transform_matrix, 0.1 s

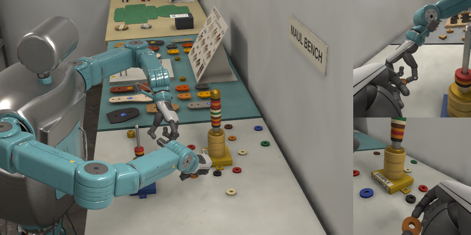R 541 58 44, -32 38 -87, 75 67 2, 14, tips 18 26 107, 17 66 108, 6 44 69. L 419 128 116, -25 -44 -87, -86 51 -1, 32, tips 16 -14 108, 16 -79 108, 7 -44 72. Base. Camera 844 -1277 902, -23 87 -43, 97 23 -5
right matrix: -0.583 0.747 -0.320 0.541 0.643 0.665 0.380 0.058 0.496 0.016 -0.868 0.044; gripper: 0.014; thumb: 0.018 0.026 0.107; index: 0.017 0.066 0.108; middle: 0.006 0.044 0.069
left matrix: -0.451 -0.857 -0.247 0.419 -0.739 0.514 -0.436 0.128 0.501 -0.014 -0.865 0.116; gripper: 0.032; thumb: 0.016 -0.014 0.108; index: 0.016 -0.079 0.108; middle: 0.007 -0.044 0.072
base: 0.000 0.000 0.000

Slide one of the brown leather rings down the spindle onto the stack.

right matrix: -0.583 0.746 -0.322 0.522 0.642 0.666 0.380 0.051 0.498 0.015 -0.867 0.070; gripper: 0.000; thumb: 0.017 0.029 0.105; index: 0.017 0.062 0.106; middle: 0.006 0.044 0.066
left matrix: -0.364 -0.910 -0.196 0.435 -0.787 0.414 -0.458 0.177 0.498 -0.012 -0.867 0.101; index: 0.015 -0.079 0.108; middle: 0.007 -0.043 0.074
